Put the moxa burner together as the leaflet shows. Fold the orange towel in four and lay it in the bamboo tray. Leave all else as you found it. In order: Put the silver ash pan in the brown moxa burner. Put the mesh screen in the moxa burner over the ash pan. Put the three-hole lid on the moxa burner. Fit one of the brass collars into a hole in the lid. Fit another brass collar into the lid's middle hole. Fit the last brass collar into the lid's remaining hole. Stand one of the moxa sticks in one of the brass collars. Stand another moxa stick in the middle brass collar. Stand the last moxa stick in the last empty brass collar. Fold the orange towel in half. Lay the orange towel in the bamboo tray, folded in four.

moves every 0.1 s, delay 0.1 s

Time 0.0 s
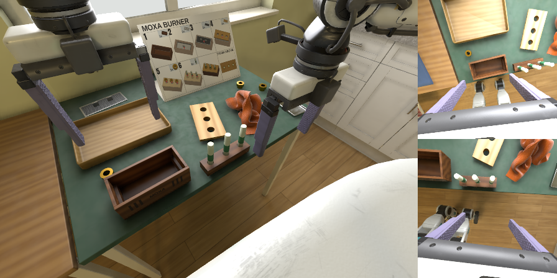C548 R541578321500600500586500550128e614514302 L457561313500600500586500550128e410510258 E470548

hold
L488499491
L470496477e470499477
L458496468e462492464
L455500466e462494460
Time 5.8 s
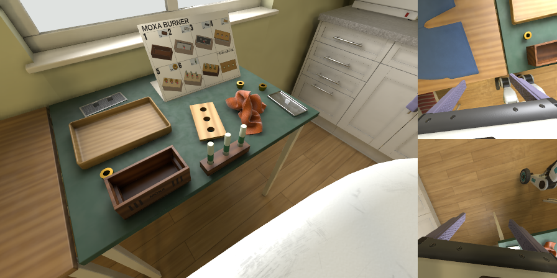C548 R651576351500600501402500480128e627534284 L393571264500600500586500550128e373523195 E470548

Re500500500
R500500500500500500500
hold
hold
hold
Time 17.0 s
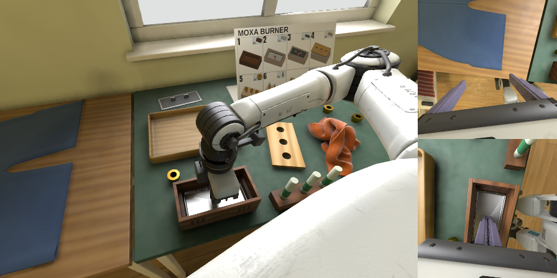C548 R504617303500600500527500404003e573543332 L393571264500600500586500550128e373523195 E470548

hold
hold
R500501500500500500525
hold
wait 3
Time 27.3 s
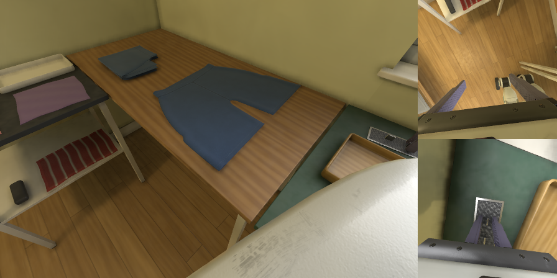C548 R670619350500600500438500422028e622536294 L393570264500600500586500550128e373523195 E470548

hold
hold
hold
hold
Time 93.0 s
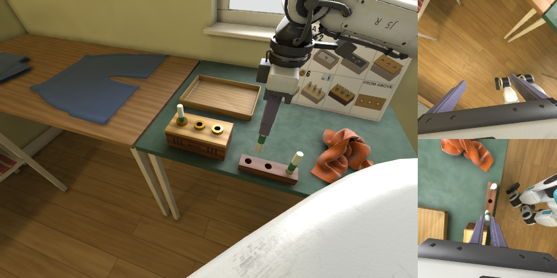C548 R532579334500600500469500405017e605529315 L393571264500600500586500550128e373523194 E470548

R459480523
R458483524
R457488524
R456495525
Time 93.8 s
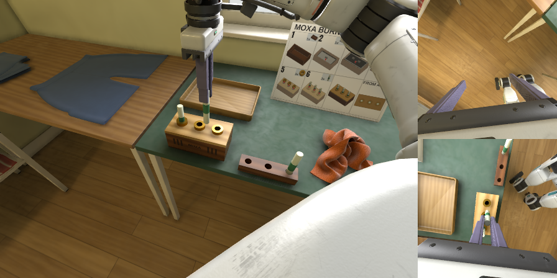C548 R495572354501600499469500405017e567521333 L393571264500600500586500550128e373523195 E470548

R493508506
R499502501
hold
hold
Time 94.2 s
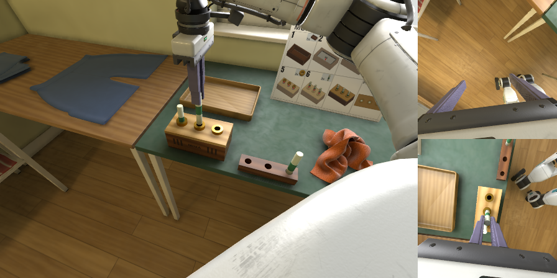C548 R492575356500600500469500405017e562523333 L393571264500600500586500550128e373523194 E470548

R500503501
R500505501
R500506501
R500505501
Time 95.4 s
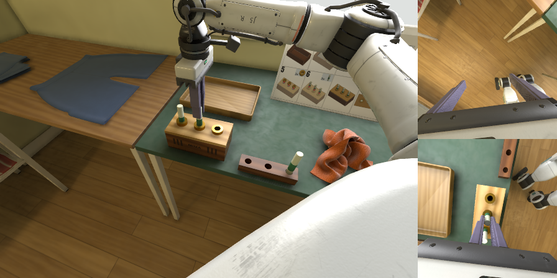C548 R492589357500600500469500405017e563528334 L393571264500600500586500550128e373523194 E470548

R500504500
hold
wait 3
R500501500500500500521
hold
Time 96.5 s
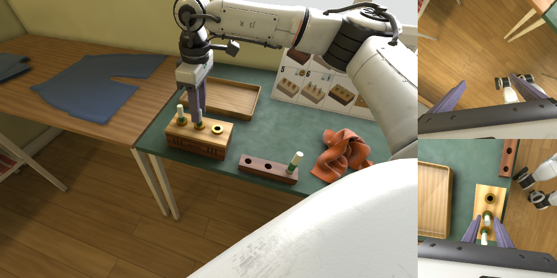C548 R492590356500600500469500405038e563529334 L393571264500600500586500550128e373523194 E470548

R500499500
R500497500
R500492500
R500479500
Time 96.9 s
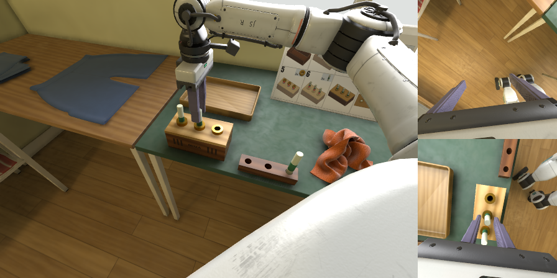C548 R492589356500600500469500405038e563529334 L393571264500600500586500550128e373523194 E470548

R504469498
R520474489
R538486480
R546495477
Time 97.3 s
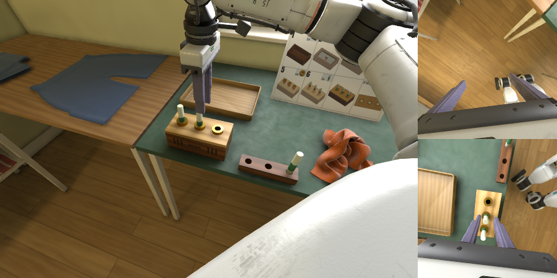C548 R495579354500600500469500405038e567525333 L393571264500600500586500550128e374523195 E470548

R546501476
R546505476e546504482
R546506476e546503478
R546507475
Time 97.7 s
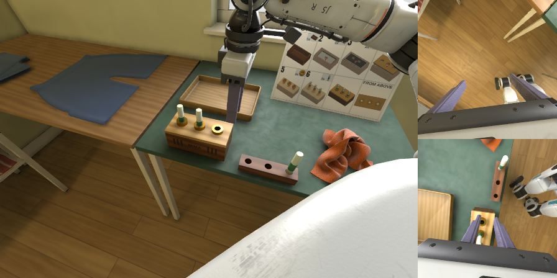C548 R518579343500600501468501405038e587526327 L393571264500600500586500550128e373523194 E470548

R546507475
R546508476
R546509476
R545512476
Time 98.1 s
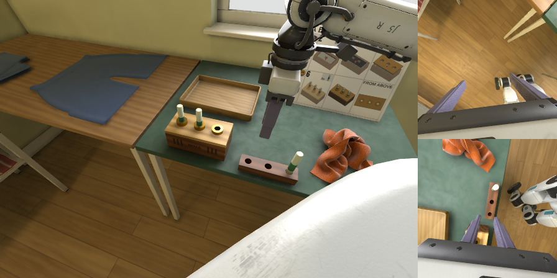C548 R536582334500600501468501405038e607530314 L393571264500600500586500550128e373523194 E470548

R543514478
R536514481
R527513485
R515508492
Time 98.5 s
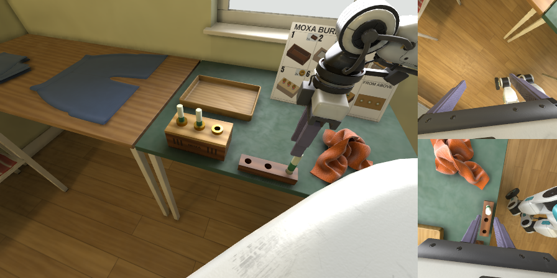C548 R555588323500600501468501405038e622534295 L393571264500600500586500550128e373523195 E470548

hold
hold
hold
hold
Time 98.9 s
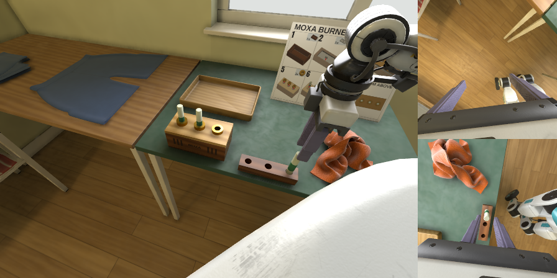C548 R558589322500600500469500405038e625535290 L393571264500600500586500550128e373523194 E470548

R500509501
R500518502
R500520501
R500518501
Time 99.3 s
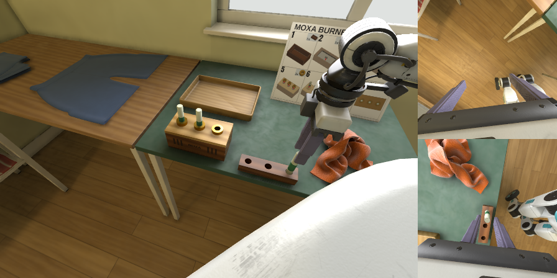C548 R558594323500600500469500405038e625535290 L393571264500600500586500550128e373523194 E470548

R500511500
R500503500
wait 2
R500500500500500500475
hold
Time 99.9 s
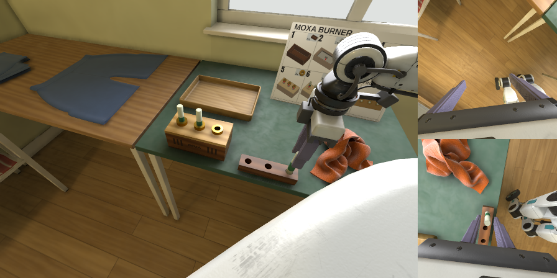C548 R558598323500600500469500405038e625535289 L393571264500600500586500550128e373523194 E470548

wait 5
R500500500500500500494
hold
hold
hold
hold
R500499500
R500497500
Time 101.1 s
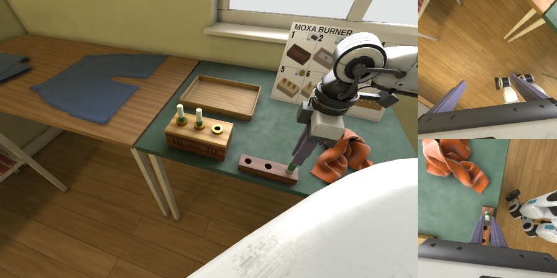C548 R558598323500600500469500405017e625535289 L393571264500600500586500550128e373523194 E470548

R500486500
R500469500
R491462505
R475468514
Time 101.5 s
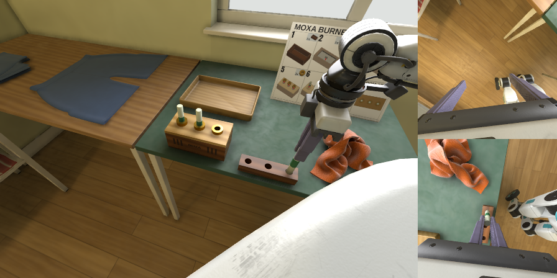C548 R558591323500600501469501405017e625534290 L393571264500600500586500550128e373523194 E470548

R463476521
R459480524e465488545
R458483524
R457485524
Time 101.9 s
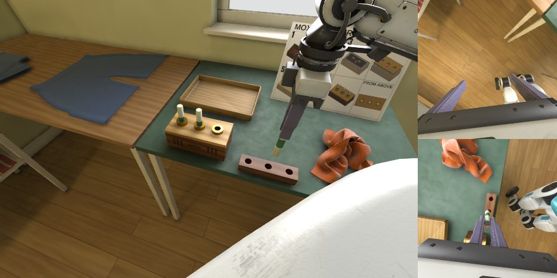C548 R544579331501600500469500405017e612531308 L393571264500600500586500550128e373523194 E470548

R457487524
R457488524
R457490524
R456493524
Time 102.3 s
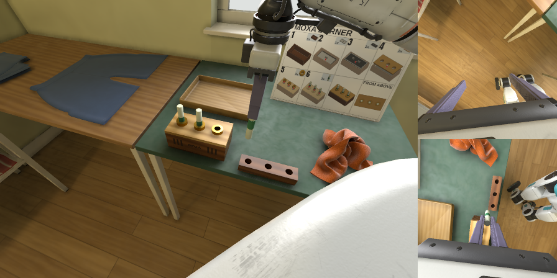C548 R525573341501600499468500405017e594526323 L393571264500600500586500550128e373523194 E470548

R461501522
R470512518e473499510
R481514512e485500505
R493507505
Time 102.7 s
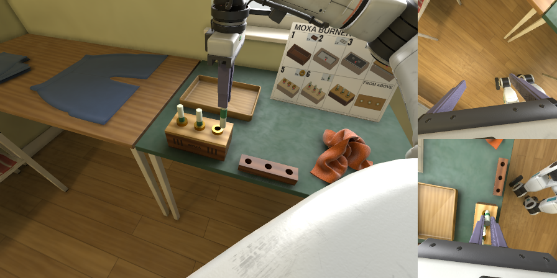C548 R509573350501600499469500405017e578524330 L393571264500600500586500550128e373523194 E470548

hold
R501500500
hold
R500501500
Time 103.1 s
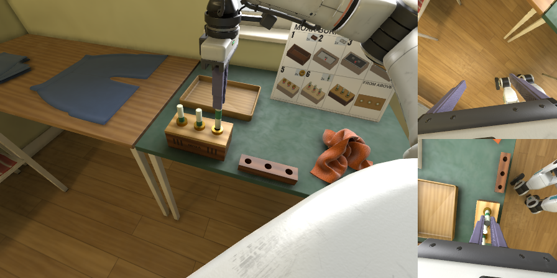C548 R506576352500600500469500405017e576524331 L393571264500600500586500550128e373523194 E470548

R500504500
R500505500
R500505500
R500505500
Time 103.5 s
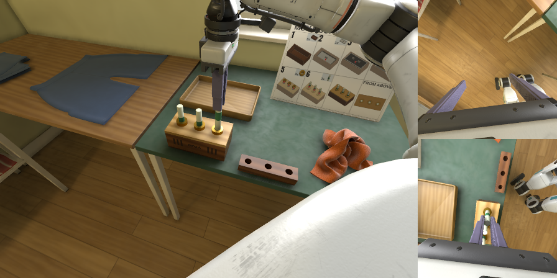C548 R506577352500600500469500405017e576525331 L393571264500600500586500550128e373523194 E470548

R500507500
R500511500
R500517500
R500521500
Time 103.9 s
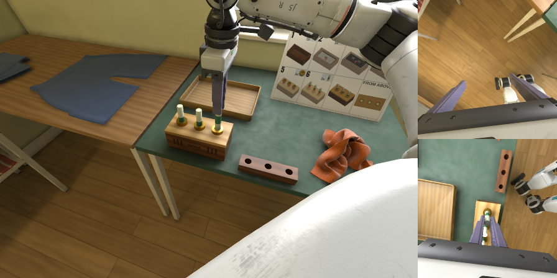C548 R506581352500600500469500405017e577526331 L393571264500600500586500550128e373523194 E470548

R500521500
R500517500
R500511500
R500505500
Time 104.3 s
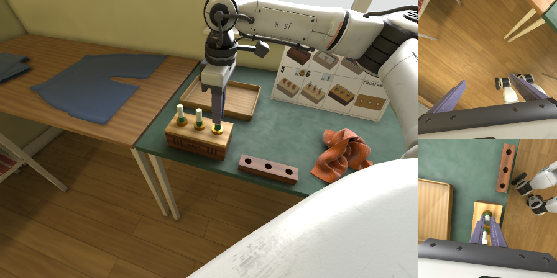C548 R506589352500600500469500405017e577530331 L393571264500600500586500550128e373523194 E470548

hold
hold
R500501500500500500523 L515500509500508500460
L529500517500516501460
L535501521500519501460
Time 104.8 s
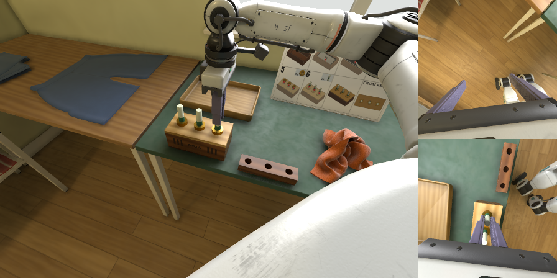C547 R506590352500600500469501405017e578530331 L396571266500600500589500546128e373523197 E470548

L534502521501519501500
R500499501 L534503520501519500460
R500494500 L534504520500519500460
R500480500 L534506520500519501460
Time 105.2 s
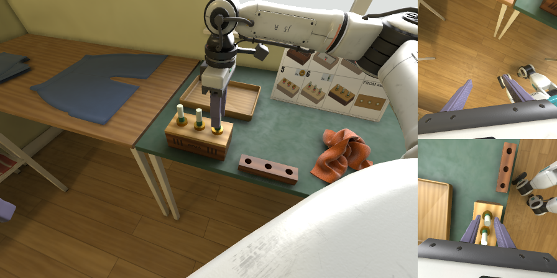C548 R506590352500600500469500405040e578530331 L411572275498600501598502519088e375521211 E470548

R500469501500499500500 L534507520501519501460e511496532
R502475504500492500500 L533507520501519500460
R505488506501485500500 L533507520501519500500
R506496509501482500500 L534507520501519500500
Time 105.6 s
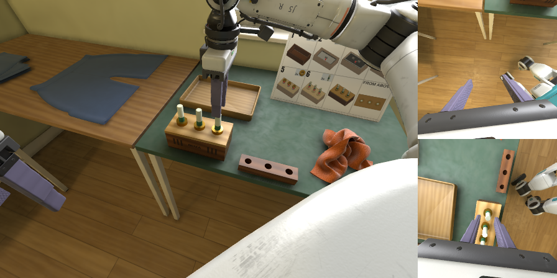C547 R506580353500600500474500404040e577527331 L426575284497600501599503489088e380519226 E470548

R507498510501482500500 L534508520501518501460
R507499509501482500500 L533508520501518501480
R506500509501482500500 L533508519501519500500
R506500509501482500500 L533508520501519500500e522500527
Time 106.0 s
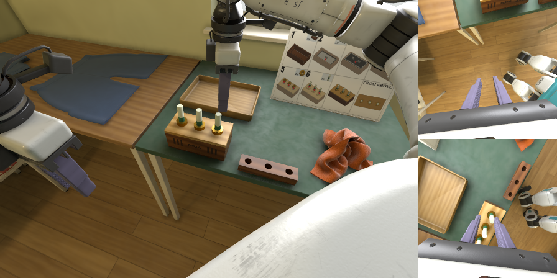C548 R509579356500600502501502400040e579527330 L441578292497600503592504462034e388520240 E470548

R506501509501482501500 L533508520501519501500
R504503507501483501500 L534508520501519501500
R503506504501484500500e503500499 L534509520501519501500
R501509502501484500500e505499498 L532510519501518501500
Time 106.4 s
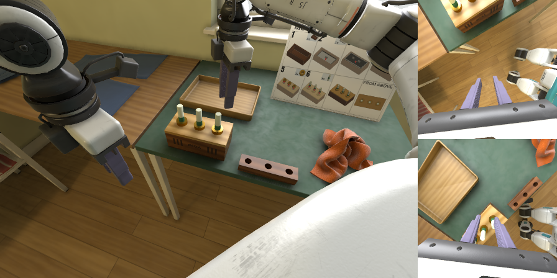C548 R511579360498600503528504404040e580527330 L456582301496600504577505436034e398521253 E470548

R501509502501484501500e506503498 L532511519500518500500
R502510503501484501500 L533512519500519500500
R502510503501484500500 L532512519501519501500
R502510503501484500500 L530513518502518501500
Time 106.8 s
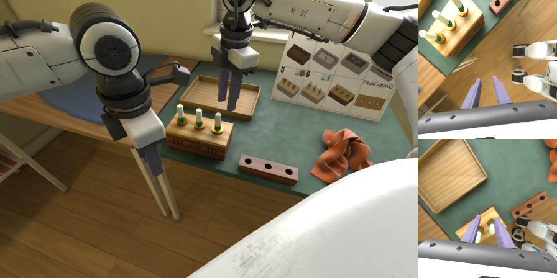C548 R512584361496600504551505414040e582529329 L470587310497600505555506417034e411524263 E470548

R501509502501484500500 L527512516501516500500
R501509502501484500500 L516508510501509500500
R501510502501484501500
R501510502501484501500
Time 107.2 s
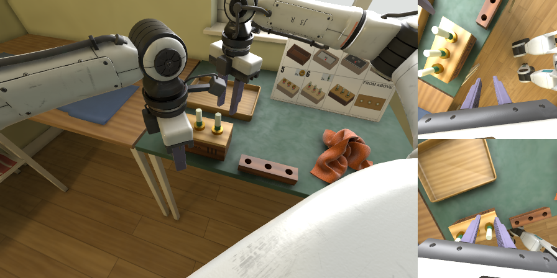C548 R513588362496600505570506429040e583531329 L481591316497600506536507407034e422527268 E470548

R502509503501485500500
R501506502500491500500
hold
hold
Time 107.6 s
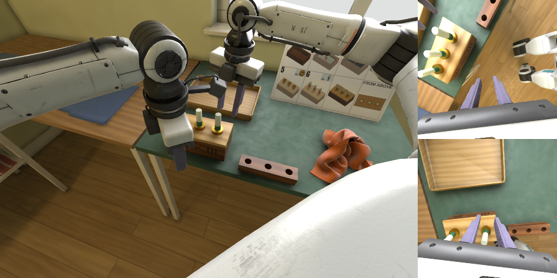C548 R513591363494600504583507445040e585532328 L481592316497600507536508407034e422527268 E470548

hold
B501500498
B502500492
B504500483
B507500473
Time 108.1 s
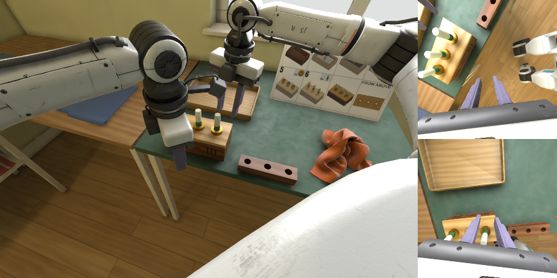C548 R513591363494600504583507445040e585532328 L481592316497600507536508407034e422527268 E470548

R501500500 L501500500 B509500464
L501500501 B511499456
R501500500 B513499449
L501500500500501500500 B514499442
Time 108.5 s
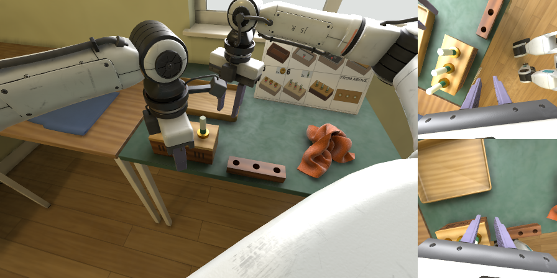C548 R514591363494600504583507445040e585532328 L481591316497600507536508407034e422527268 E470548

R501500500 B516499436
B517499431
B518499426
B519499423
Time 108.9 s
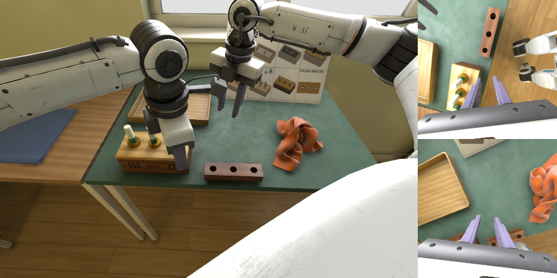C548 R514591363494600504583508445040e585532328 L481591316497600507535508407034e422527268 E470548

L501500500 B519499421
B519499420
R501500500 B519498420
B520498422
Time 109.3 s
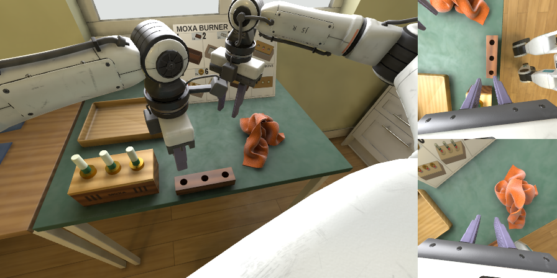C548 R514591363494600504583508445040e585532328 L481591316497600507535508407034e422527268 E470548

B519499424
B518499427
B517499431
R500500500 B516499436
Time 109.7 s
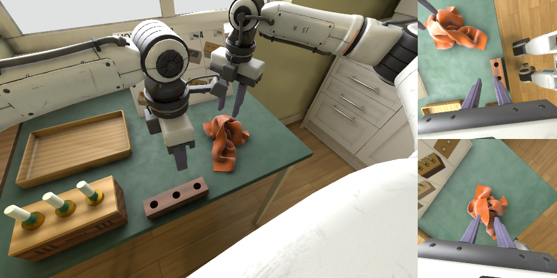C548 R514591363494600504583508445040e586532328 L481592316497600507535508407034e422527268 E470548

B514499442
R499500500 L499500500 B512499449
B510500457
B509500465
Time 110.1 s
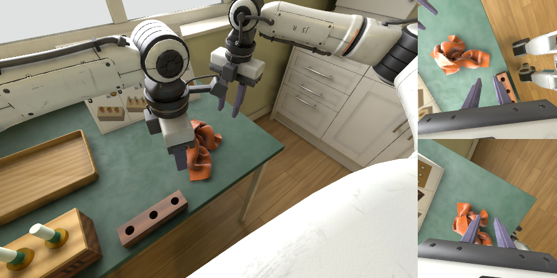C548 R514591363494600504583508445040e585532328 L481592316497600507535508407034e422527268 E470548

B507500474
R499500500 B504500483
L499500499 B502500492
L499499499
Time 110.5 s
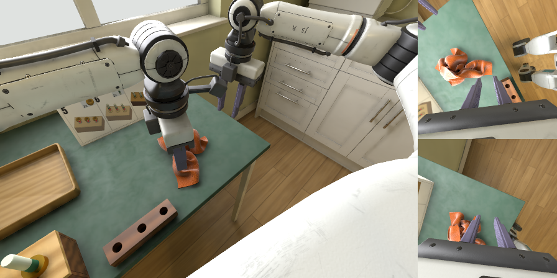C548 R514592363494600504583508445040e586532328 L481592316497600507535508407034e422527268 E470548

R499500500
hold
L500500500
hold
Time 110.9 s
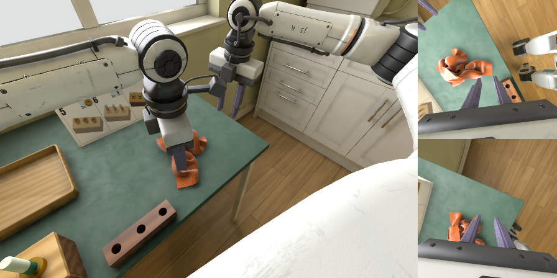C548 R513591363494600504583507445040e585532328 L481591316497600507535508407034e421527268 E470548

hold
E504501
E524505
E555511
E587517
E606520
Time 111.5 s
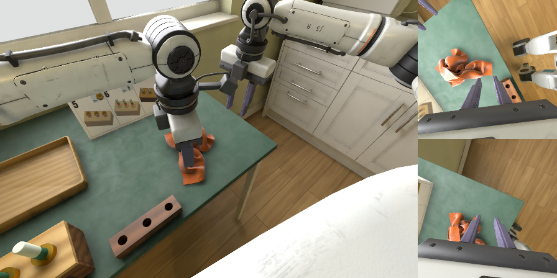C549 R525591362494600505578507438040e593532321 L489591318498600507527508404034e425526275 E475549

E607521
E589517
E556511
hold
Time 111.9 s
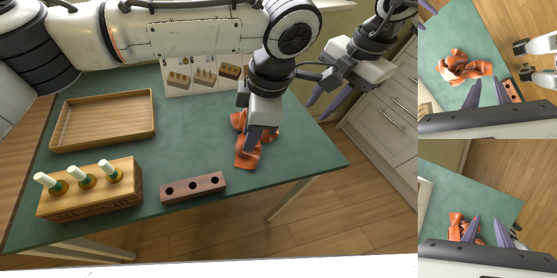C554 R579590339497600507543507410040e623531273 L527590315501600508483508402034e451525304 E501554

hold
hold
hold
hold
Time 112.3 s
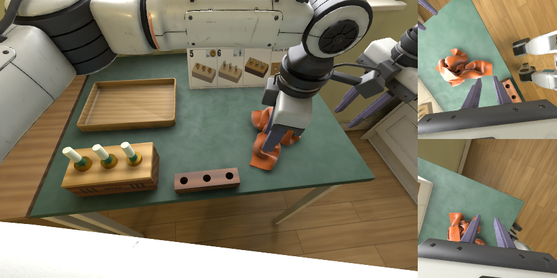C555 R589589332497600507535507406040e626530261 L535589313502600507473508404034e458524309 E506555

hold
L498519500
L496538500500499500500
L496543501
L497538501500499500500
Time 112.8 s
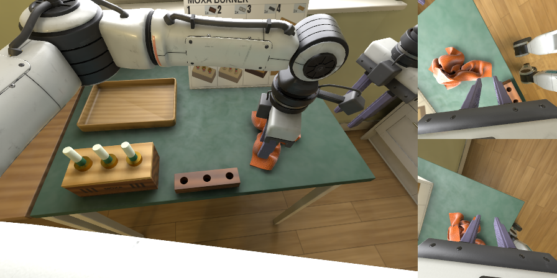C555 R589589332497600507535507406040e626530261 L534600313502600507474508404034e458529309 E506555

L498532500500499500500
L499528500
L500526500e502510499
L500523499
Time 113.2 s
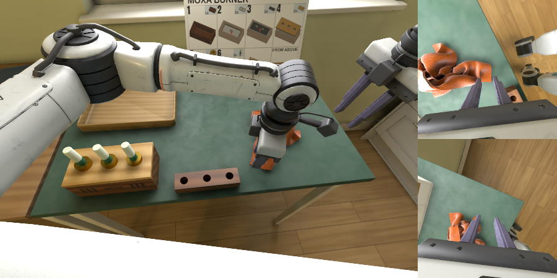C555 R589589332497600507535507406040e626530261 L533614313502600507475507403034e457537309 E506555

L500513500
hold
L500503500
hold
hold
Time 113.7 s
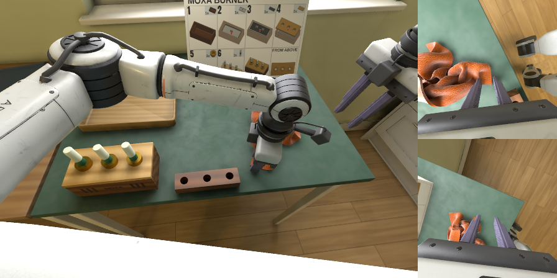C555 R589589332497600507535507406040e626530261 L533618313502600508475508403034e458539309 E506555

L500503500499500500490
L500503500499500501490
L500503500499500501490
hold
L499503499
L499503498499500500490
